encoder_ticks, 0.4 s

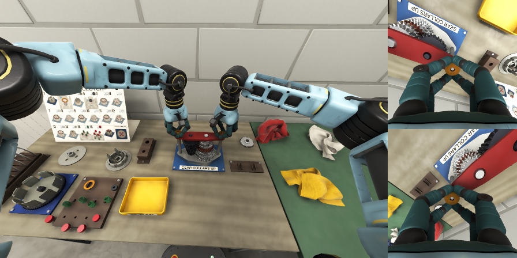R joints 99 36 -92 95 -83 93 -167, 493 -133 180, 0 0 -100, 70 71 0, 0, tips 20 -6 129, 19 8 130, -19 5 130, -19 -7 130. L joints 126 9 -130 81 -47 69 159, 507 48 180, 0 1 -100, -31 95 1, 0, tips 19 6 130, 19 -7 130, -19 -7 130, -19 6 130. Torso joints 719. Base. Head -2 45. Camera 136 -4 562, 71 -3 -70, -4 -100 0
3172,2461,1004,3124,1104,3103,147,0,20,-6,129,19,8,130,-19,5,130,-19,-7,130,3479,2152,568,2971,1513,2838,3855,0,19,6,130,19,-7,130,-19,-7,130,-19,6,130,719,0,0,2048,2023,2555

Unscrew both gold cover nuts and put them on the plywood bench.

3181,2458,1007,3121,1112,3111,214,0,19,-4,128,19,-1,126,-19,-2,126,-19,1,126,3482,2164,583,2976,1503,2845,3794,0,18,2,127,19,2,126,-19,1,125,-19,-2,126,720,0,0,2048,2024,2555
